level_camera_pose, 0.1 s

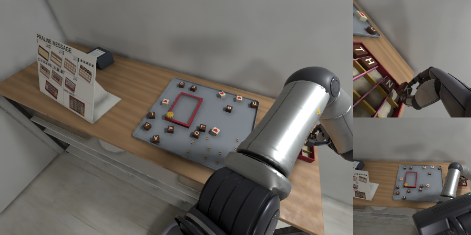R 544 564 353, 11 96 25, 40 -27 87, 14, tips 13 20 104, 12 57 105, 6 37 57, -8 35 51. Base. Head -46 52. Camera 1427, 0 78 62, 100 0 0
R636641338511596525540473587014t500500500i500500500m500500500r500500500 B500500500 E500500

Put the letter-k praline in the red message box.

R636642338512596527539470587000t500505499i501495499
